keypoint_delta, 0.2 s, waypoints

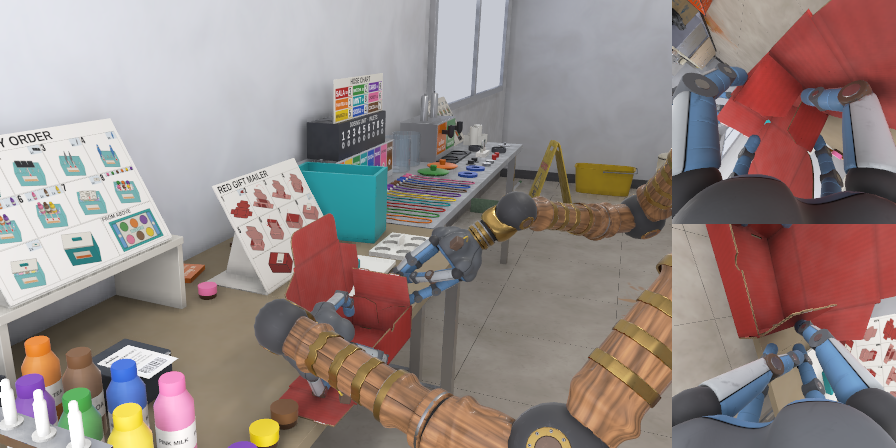R 148 513 1239, -80 59 -4, -19 -19 96, 0, tips 0 28 161, 30 6 189, -1 36 190, -32 4 190. L 7 563 1061, 31 54 78, -23 84 -49, 99, tips 0 46 178, 80 2 181, 0 -73 179, -79 4 183. Base. Camera 1377, 0 29 96, 100 0 0

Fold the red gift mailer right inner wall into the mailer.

R484503490510512500509512499t500501499i503497501m500497499r499500500 L499505498501503501502489504t500507501i495499500m500500499r503500500 B500500501
